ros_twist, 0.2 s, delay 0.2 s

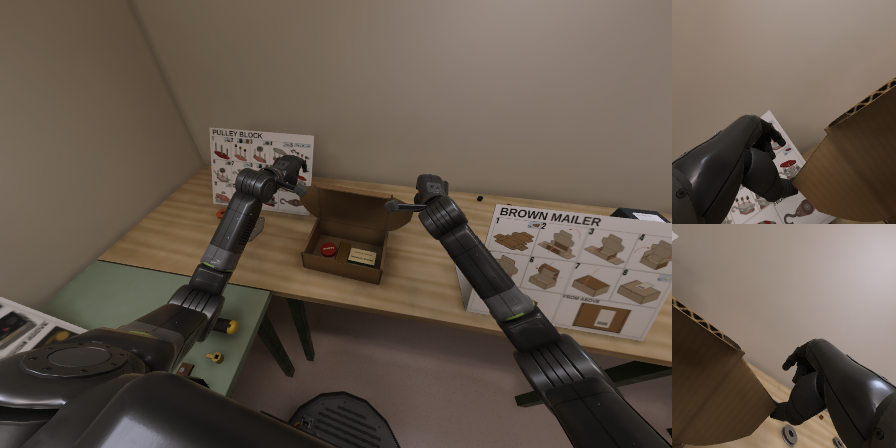R 648 -38 201, 57 6 -82, 82 9 57, 33, tips 15 14 124, 15 80 126, 6 43 74, -10 40 66, -22 39 60. L 630 329 202, 57 0 -82, -82 1 -57, 33, tips 15 -13 124, 15 -80 125, 6 -43 74, -10 -40 66, -21 -39 60. Base. Head 18 44. Camera 73 27 612, 67 22 -70, 31 -95 0

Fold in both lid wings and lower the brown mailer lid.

right_twist: {linear: {x: -0.094, y: 0.038, z: 0.000}, angular: {x: 0.00, y: 0.00, z: 0.00}}
right_gripper: {position: 0.033}
right_thumb: {thumb_x: 0.000, thumb_y: 0.000, thumb_z: 0.000}
right_index: {index_x: 0.000, index_y: 0.000, index_z: 0.000}
right_middle: {middle_x: 0.000, middle_y: 0.000, middle_z: 0.000}
right_ring: {ring_x: 0.000, ring_y: 0.000, ring_z: 0.000}
right_little: {little_x: 0.000, little_y: 0.000, little_z: 0.000}
left_twist: {linear: {x: -0.086, y: -0.044, z: -0.001}, angular: {x: 0.00, y: 0.00, z: 0.00}}
left_gripper: {position: 0.033}
left_thumb: {thumb_x: 0.005, thumb_y: 0.002, thumb_z: -0.001}
left_index: {index_x: 0.000, index_y: 0.000, index_z: 0.000}
left_middle: {middle_x: 0.000, middle_y: 0.000, middle_z: 0.000}
left_ring: {ring_x: 0.000, ring_y: 0.000, ring_z: 0.000}
left_little: {little_x: 0.000, little_y: 0.000, little_z: 0.000}
cmd_vel: {linear: {x: 0.000, y: 0.000}, angular: {z: 0.00}}
head: {pan: 0.00, tilt: 0.00}
